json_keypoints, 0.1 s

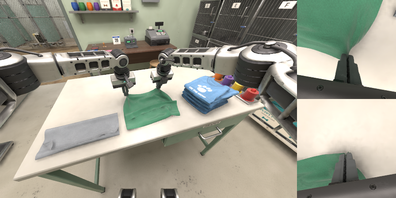R 621 -62 883, 28 9 -96, 32 -95 0, 2. L 557 127 883, 14 5 -99, -32 95 0, 2. Base. Head 0 43. Camera 123 0 1243, 73 0 -68, 0 -100 0
{"right": {"points": [587.6, -73.8, 997.8, 617.6, -51.9, 883.1, 624.8, -73.1, 883.1]}, "left": {"points": [540.0, 121.7, 1001.5, 553.7, 138.0, 882.9, 560.7, 116.7, 882.9]}, "base": [0.0, 0.0, 0.000], "head": [-0.001, 0.749]}

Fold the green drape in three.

{"right": {"points": [587.5, -74.9, 1003.3, 618.7, -52.4, 889.2, 625.6, -72.8, 889.0]}, "left": {"points": [537.7, 119.6, 1007.1, 553.8, 135.7, 888.9, 560.1, 116.8, 888.8]}, "head": [0.000, 0.747]}
